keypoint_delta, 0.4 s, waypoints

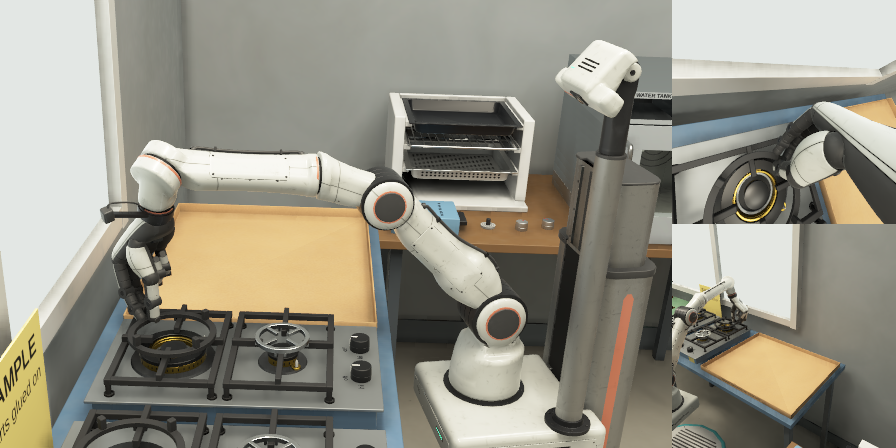R -327 761 1398, 25 93 -26, -64 36 68, 6, tips 21 51 176, 33 78 178, 10 79 178, -14 61 80, -32 60 72. Base. Camera 1676, 1 38 93, 100 -3 0

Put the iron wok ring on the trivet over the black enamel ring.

R499500501498502502506498494t503530489i498486494m499488495r500500500l501500500 B500500500
